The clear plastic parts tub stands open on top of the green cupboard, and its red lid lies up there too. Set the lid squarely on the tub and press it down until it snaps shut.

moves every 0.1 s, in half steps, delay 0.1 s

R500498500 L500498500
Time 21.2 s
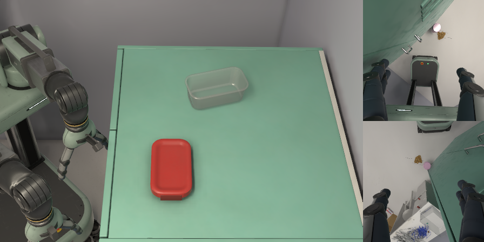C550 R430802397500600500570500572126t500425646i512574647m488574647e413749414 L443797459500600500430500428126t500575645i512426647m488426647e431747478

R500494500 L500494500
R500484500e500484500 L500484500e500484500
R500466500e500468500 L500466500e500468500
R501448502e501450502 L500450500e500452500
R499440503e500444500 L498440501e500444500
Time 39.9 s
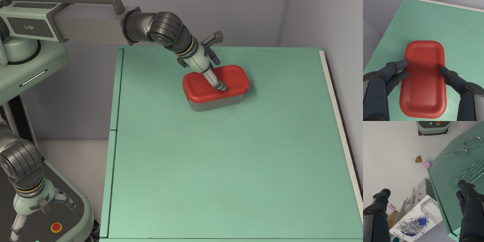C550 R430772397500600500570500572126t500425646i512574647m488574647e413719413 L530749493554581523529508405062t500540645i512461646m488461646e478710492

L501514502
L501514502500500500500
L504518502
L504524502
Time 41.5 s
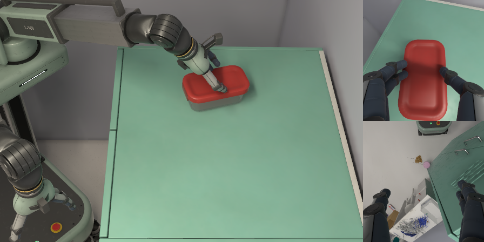C550 R430772397500600500570500572126t500425646i512574647m488574647e413719414 L530750493554581523529507405075t500546646i512455647m488453648e479709493

L471410514t500522500m500481499
L462408518t500508500i500487499m500492499
L463418517t500502500i500494499
L471442514t500501499
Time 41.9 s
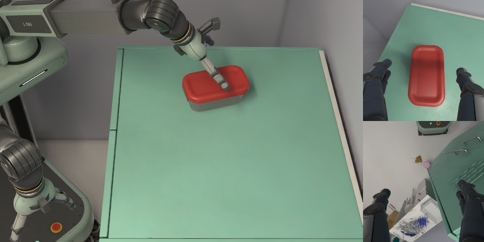C550 R430772397500600500570500572126t500425646i512574647m488574647e413719414 L525735495554581522529507405126t500574646i512428647m488426647e475697495

L482466508
hold
hold
hold
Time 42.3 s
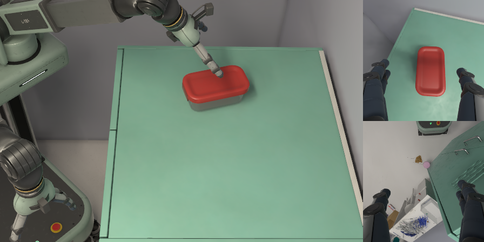C550 R430772397500600500570500572126t500425646i512574647m488574647e413719414 L523731496554581522529507405126t500575645i512426647m488426647e473694495

hold
hold
hold
hold
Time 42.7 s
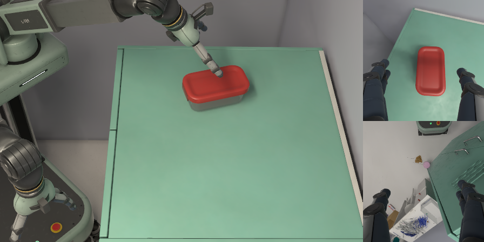C550 R430772397500600500570500572126t500425646i512574647m488574647e413719414 L523731496554581522529507405126t500575645i512426647m488426647e473694495

hold
hold
hold
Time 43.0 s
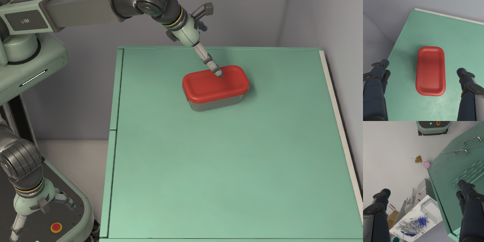C550 R430772397500600500570500572126t500425646i512574647m488574647e413719414 L523731496554581522529507405126t500575645i512426647m488426647e473694495

hold
hold
hold
hold
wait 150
done
